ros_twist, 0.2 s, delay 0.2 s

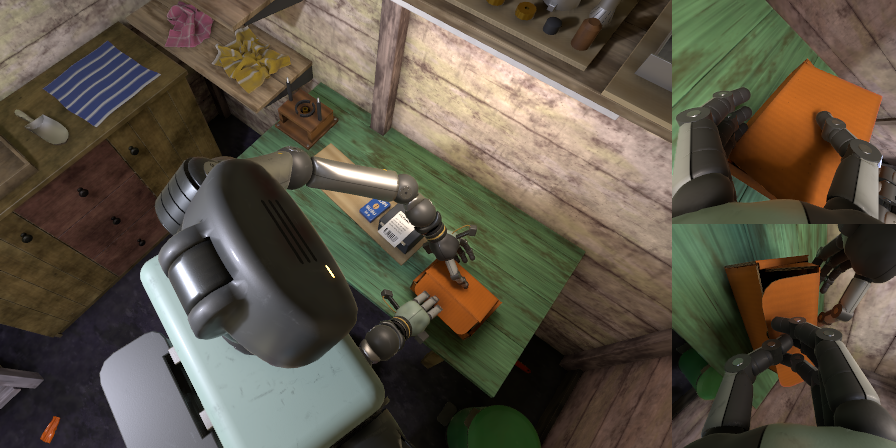R 424 -46 124, 80 7 -59, 59 5 81, 0, tips 0 1 140, 23 -4 142, 0 10 149, -23 -5 141. L 567 -22 107, 24 -70 -68, -67 -62 40, 76, tips 0 48 145, 23 -46 147, 0 -46 147, -23 -52 146. Base. Camera 83 -133 1212, 22 35 -91, 83 -56 -1

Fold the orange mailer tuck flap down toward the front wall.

right_twist: {linear: {x: 0.000, y: 0.000, z: 0.000}, angular: {x: 0.00, y: 0.00, z: 0.00}}
right_gripper: {position: 0.000}
right_thumb: {thumb_x: 0.000, thumb_y: 0.006, thumb_z: -0.005}
right_index: {index_x: 0.000, index_y: -0.007, index_z: -0.004}
right_middle: {middle_x: 0.000, middle_y: 0.000, middle_z: 0.000}
right_ring: {ring_x: 0.000, ring_y: -0.008, ring_z: -0.004}
left_twist: {linear: {x: 0.003, y: -0.001, z: -0.001}, angular: {x: 0.00, y: 0.00, z: 0.00}}
left_gripper: {position: 0.065}
left_thumb: {thumb_x: 0.000, thumb_y: 0.068, thumb_z: 0.001}
left_index: {index_x: 0.000, index_y: -0.040, index_z: 0.000}
left_middle: {middle_x: 0.000, middle_y: -0.037, middle_z: 0.000}
left_ring: {ring_x: 0.000, ring_y: 0.000, ring_z: 0.000}
cmd_vel: {linear: {x: 0.000, y: 0.000}, angular: {z: 0.00}}
